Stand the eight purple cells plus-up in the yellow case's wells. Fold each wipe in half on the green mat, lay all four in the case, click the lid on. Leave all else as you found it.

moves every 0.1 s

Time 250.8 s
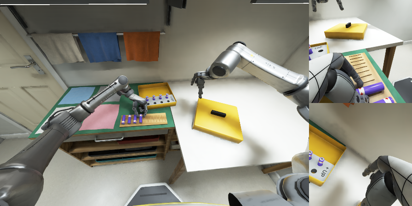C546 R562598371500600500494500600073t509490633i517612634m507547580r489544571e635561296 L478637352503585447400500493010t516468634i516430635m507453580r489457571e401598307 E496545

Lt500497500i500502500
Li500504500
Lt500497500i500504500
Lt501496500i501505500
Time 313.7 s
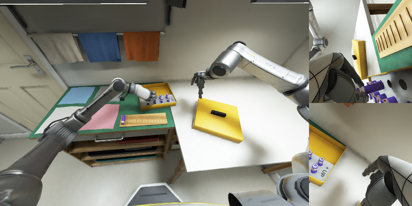C546 R562598371500600500494500600073t509490633i517612634m507547580r489544571e634561296 L499616376557554562426502567004t516464635i517435635m507452569r489454562e397606299 E496545

L500510499501500500500t499492498i501508498m500499499
L499508499t499493498i501507498r500500501
Lt499493498m500500501
Lt499492498
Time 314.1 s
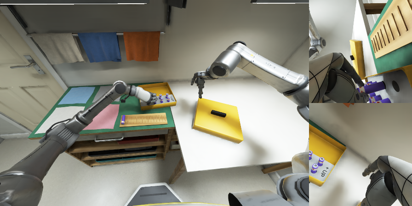C546 R562598371500600500494500600073t509490633i517612634m507547580r489544571e635561296 L500620376557554562426502567005t516464635i517434636m507451569r489454562e398608298 E496545

Lt499492498
Lt499492498
Lt499492498m500500501
Lt499492498
Lt499492498
Lt499492498
Lt499492498
Lt499492498
Lt499492498
Lt499492498
Lt499492498
Lt499492498
Lt499492498
Lt499492498
Lt499492498
Lt499492498
Lt499492498
Lt499492498
Lt499492498
Lt499492498
Lt499492498
Lt499492498
Lt499492498
Lt499492498
Lt499492498
Lt499492498
Lt499492498
Lt499492498
Lt499492498
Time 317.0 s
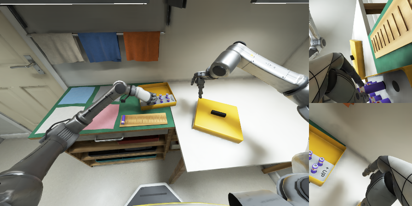C546 R562598371500600500494500600073t509490633i517612634m507547580r489544571e635561296 L500620376557554562426502567005t516464635i517434636m507452570r489454562e398608298 E496545

Lt499492498
Lt499492498
Lt499492498
Lt499492498
Lt499492498
L500499499t499492498
Lt499492498
L500500499t499492498
L500501499t499492498
Lt499492498
L499501499t499492498
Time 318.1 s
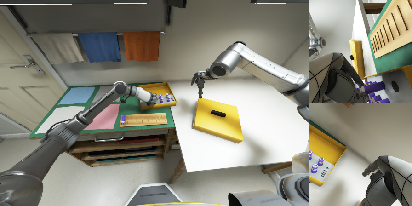C546 R562598371500600500494500600073t509490633i517612634m507547580r489544571e635561296 L500620376557554562426502567005t516464635i517434636m507452570r489454562e398608298 E496545

L499501499t499492498
L499502498t499492498
L499503499t499491497i501509497
Lt499489497i501510497m500500499r500500499
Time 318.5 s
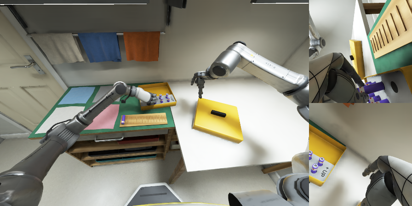C546 R562598371500600500494500600073t509490633i517612634m507547580r489544571e635561296 L500621376557553562426501567005t516464635i517435635m507452570r489454562e398608298 E496545

L500502499t500487496i502511497m500500498
Lt500486495i502512496
Lt500484495i502514495r500500499
Lt500484495
